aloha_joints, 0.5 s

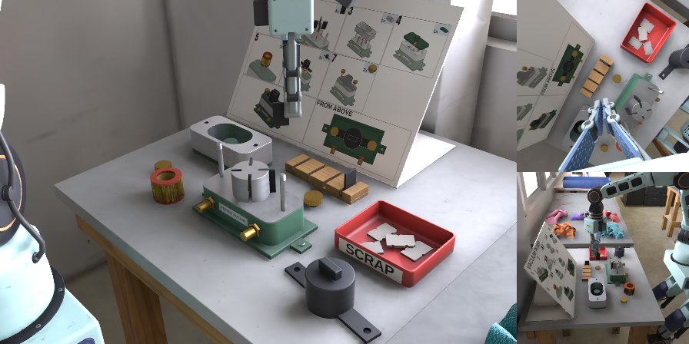R joints -42 30 -54 96 26 67 26, 521 22 152, 1 0 -100, -70 -71 -1, 3. Torso joints 279. Camera -55 -538 513, 57 64 -51, 73 -68 -5
[-0.738, 0.521, -0.942, 1.672, 0.457, 1.172, 0.458, 0.02, 0.279]

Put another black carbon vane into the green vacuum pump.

[-1.114, 0.415, -1.380, 1.988, 0.457, 1.115, 1.364, 0.00, 0.279]
